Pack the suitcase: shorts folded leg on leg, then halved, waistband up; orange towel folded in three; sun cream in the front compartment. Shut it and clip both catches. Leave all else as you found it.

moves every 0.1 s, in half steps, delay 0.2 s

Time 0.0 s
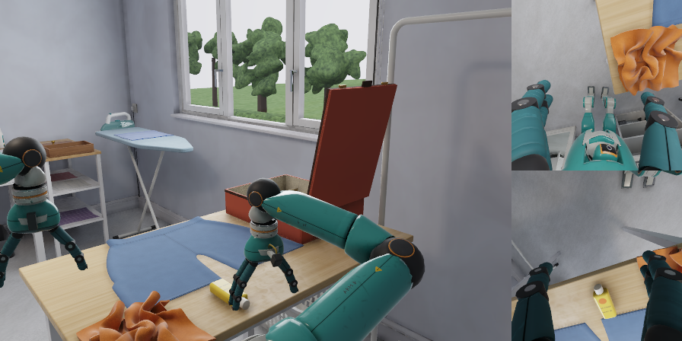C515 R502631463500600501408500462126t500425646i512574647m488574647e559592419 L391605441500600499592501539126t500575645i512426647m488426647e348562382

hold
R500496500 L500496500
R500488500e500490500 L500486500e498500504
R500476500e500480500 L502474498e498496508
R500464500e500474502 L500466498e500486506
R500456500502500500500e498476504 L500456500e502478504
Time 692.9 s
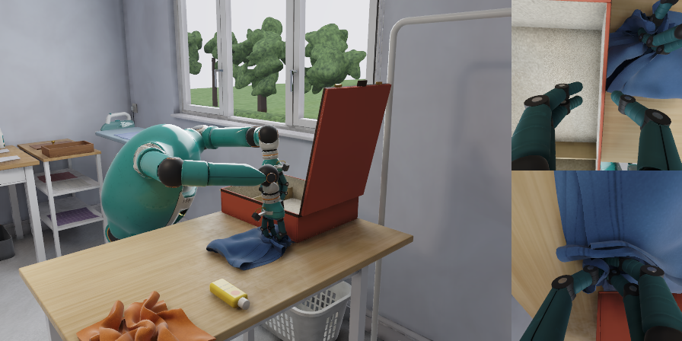C515 R515651580514599504436507576000t500506641i512517643m488507649e435586562 L513628622508599490424500435037t500528645i512474647m488474647e499583701

L492530492t500494499i500505499m500505499
L496534494t500498500i500501500m500501500
L498532496
L498526498
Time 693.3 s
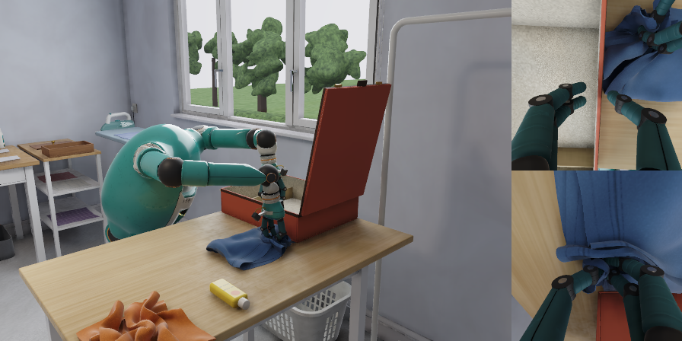C515 R515651580514599504436507576000t500506641i512517643m488507649e435586562 L512633621509599489424500434028t500523645i512478646m488478646e499587701

L500518500
L500512500
hold
hold
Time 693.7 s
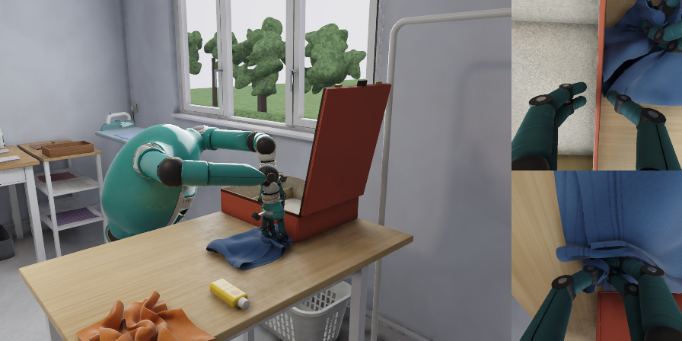C515 R515651580514599504436507576000t500506641i512517643m488507649e435586562 L511638621509599489424500434029t500523645i512477647m488477647e499589701

hold
hold
hold
L500498500
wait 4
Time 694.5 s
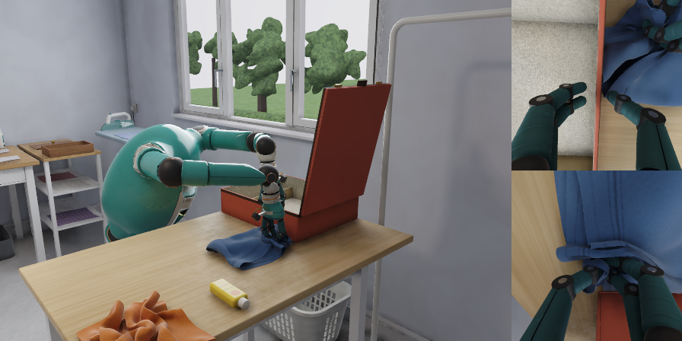C515 R515651580514599504436507576000t500506641i512517643m488507649e435586562 L511637621509599489424500434029t500523645i512477647m488477647e499589701

Lt500496500i500505500m500505500
hold
Lt500496500i500505500m500505500
Lt500496500i500505500m500505500
Lt500496500i500505500m500505500
Lt500496501i500505500m500505500
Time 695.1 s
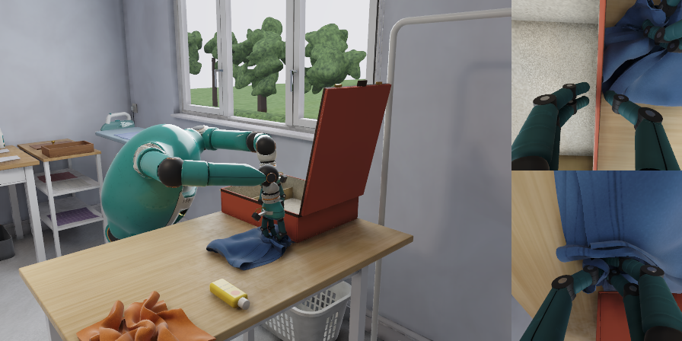C515 R515651580514599504436507576000t500506641i512517643m488507649e435586562 L511637621509599489424500434017t500518645i512484647m488484647e499589701

Lt500496501i500506500m500506500
Lt500495500i500506500m500506500
Lt500494500i500506500m500506500
Lt500494500i500506500m500506500
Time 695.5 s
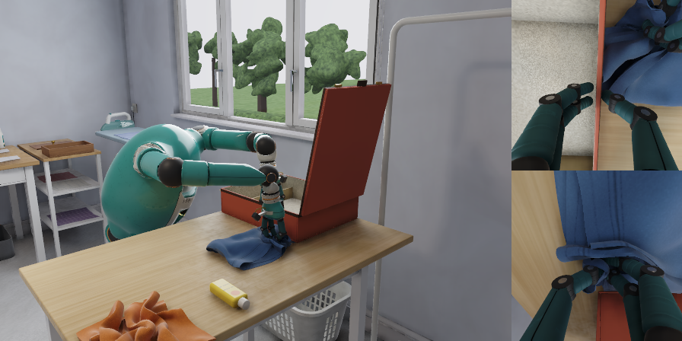C515 R515651580514599504436507576000t500506641i512517643m488507649e435586562 L511637621509599489424500434007t500514646i512489647m488489647e499589701

Lt500495497i500504498m500504498
Lt500485492i500512494m500511494
Lt500476485i500519489m500518489
Lt500473484i500520489m500520489
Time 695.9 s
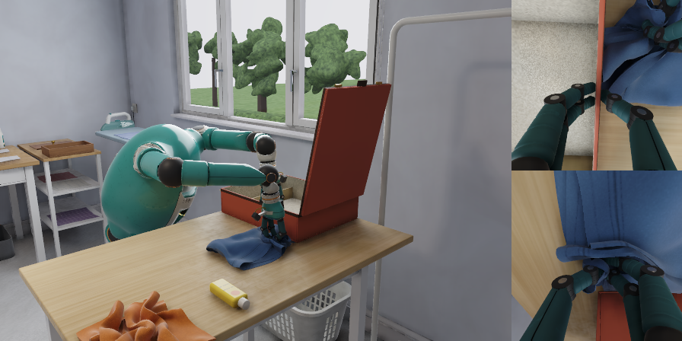C515 R515651580514599504436507576000t500506641i512517643m488507649e435586562 L511637621509599489424500434001t500511646i512493647m488493646e499589701

Li500520489
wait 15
L500496502
hold
hold
L502492502
L502488502
L502486504498500502500
L502484504
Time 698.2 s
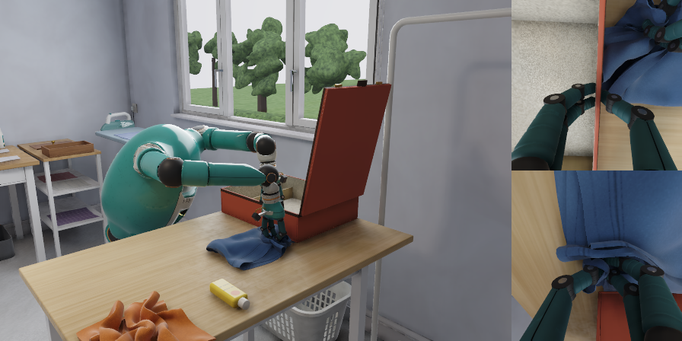C515 R515651580514599504436507576000t500506641i512517643m488507649e435586562 L511637621509599489424500435000t500510645i512493646m488494646e499589701

L502482504
L502482504498500500500
L502482504498500502500
L502482502498500502500
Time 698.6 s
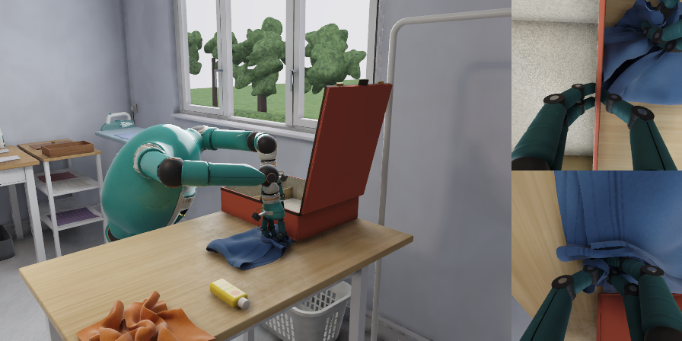C515 R515651580514599504436507576000t500506641i512517643m488507649e435586562 L512635621508599488424498435000t500510645i512493646m488494646e499588702

L502482502
L502482502498500500500
L500486502
hold
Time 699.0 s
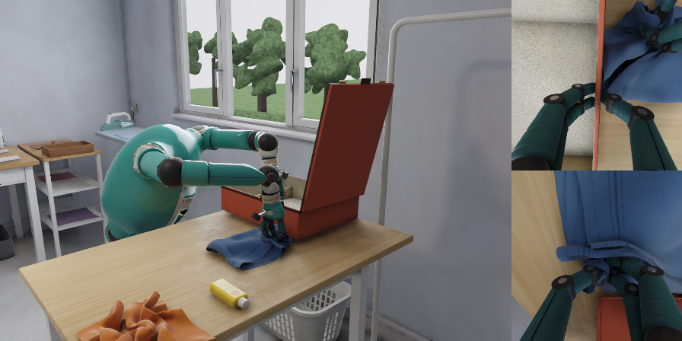C515 R515651580514599504436507576000t500506641i512517643m488507649e435586562 L512634621507599488424497435000t500510645i512493646m488494646e500587702

hold
R494500494
R488500488
R486500484
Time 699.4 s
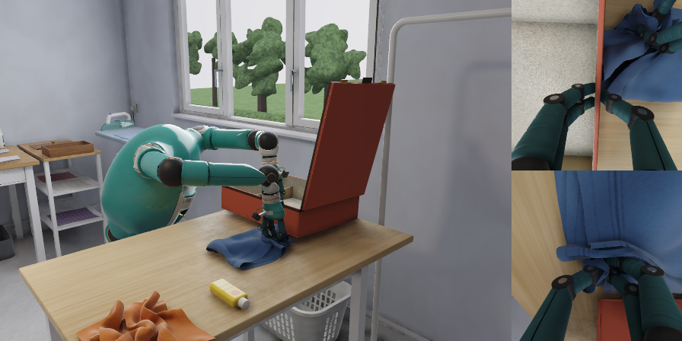C515 R515651580514599504436507576000t500506641i512517643m488507649e434586562 L512633621507599487424497435000t500510645i512493646m488493646e500587703

R485500482
R486502484
R486502484
R485500482
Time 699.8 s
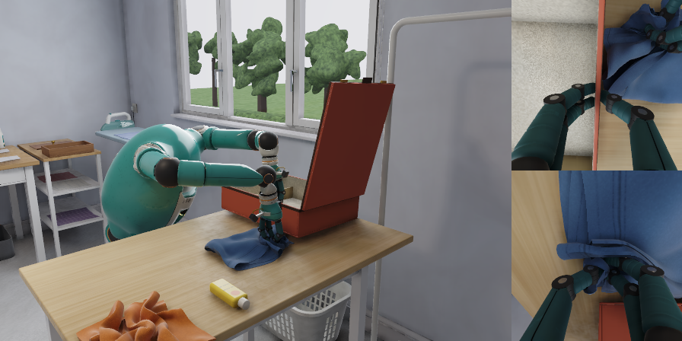C515 R512651577515599504436507576000t500506641i512518643m488507649e431585560 L512633621507599487424497435000t500510645i512493646m488493646e500587703

R488500484
R492500492
hold
hold
